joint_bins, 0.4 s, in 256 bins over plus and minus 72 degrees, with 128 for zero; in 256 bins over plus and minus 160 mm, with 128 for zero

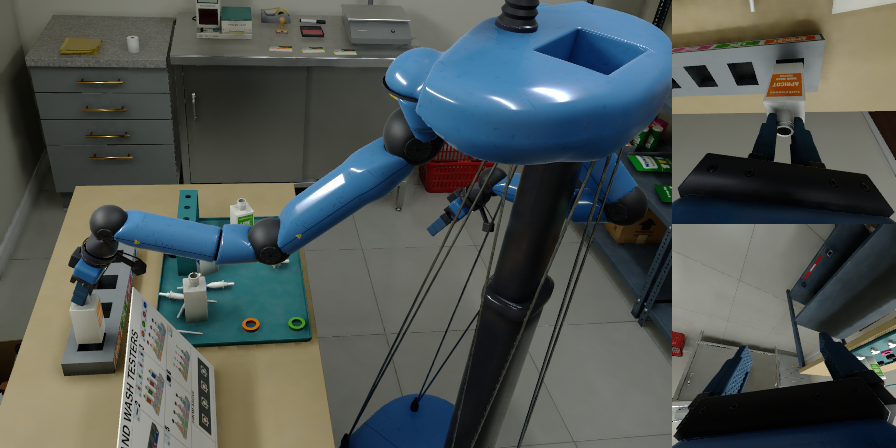R joints -4 -60 143 -3 -52 5, 211 -215 129, 52 0 -85, 0 100 0, 94. L joints 45 40 63 5 -80 -11, 564 676 184, 34 22 -91, -56 83 0, 23. Torso joints 793. Base. Camera -500 1137 1160, 51 -63 -58, -74 -67 7

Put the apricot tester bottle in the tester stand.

127 128 128 127 128 130 255 128 128 124 128 132 127 3 128 128 128 128
